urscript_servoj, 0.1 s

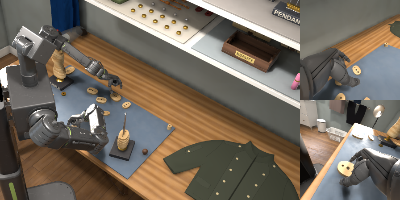R joints 47 -6 -95 66 94 -62 -46, 242 171 21, -37 -19 -91, -45 89 0, 39, tips 13 4 105, 13 74 106, 6 37 63, -8 34 55, -18 33 50. L joints 70 71 -97 113 29 -40 104, 523 273 167, 18 -40 -90, -92 -39 -1, 38, tips 12 -5 104, 12 -74 105, 5 -36 62, -8 -34 56, -18 -32 50. Torso joints 800. Base. Camera 17 -1170 1596, 32 64 -70, 93 -35 11
servoj([0.8235, -0.1118, -1.6625, 1.1552, 1.6489, -1.0782, -0.7974]) # right
rq_move(131) # right
set_thumb([0.013, 0.004, 0.105]) # right
set_index([0.013, 0.074, 0.106]) # right
set_middle([0.006, 0.037, 0.063]) # right
set_ring([-0.008, 0.034, 0.055]) # right
set_little([-0.018, 0.033, 0.050]) # right
servoj([1.2179, 1.2341, -1.6922, 1.9777, 0.5092, -0.7001, 1.8230]) # left
rq_move(136) # left
set_thumb([0.012, -0.005, 0.104]) # left
set_index([0.012, -0.074, 0.105]) # left
set_middle([0.005, -0.036, 0.062]) # left
set_ring([-0.008, -0.034, 0.056]) # left
set_little([-0.018, -0.032, 0.050]) # left
set_torso([0.800])
set_base([0.000, 0.000, 0.0000])

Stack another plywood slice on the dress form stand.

servoj([0.8173, -0.1152, -1.6629, 1.1433, 1.6459, -1.0758, -0.8059]) # right
rq_move(136) # right
set_thumb([0.013, 0.006, 0.105]) # right
set_index([0.013, 0.073, 0.106]) # right
set_ring([-0.009, 0.034, 0.056]) # right
set_little([-0.018, 0.032, 0.050]) # right
servoj([1.2179, 1.2338, -1.6923, 1.9767, 0.5100, -0.6992, 1.8224]) # left
set_ring([-0.008, -0.034, 0.055]) # left
set_base([0.000, 0.000, -0.0003])
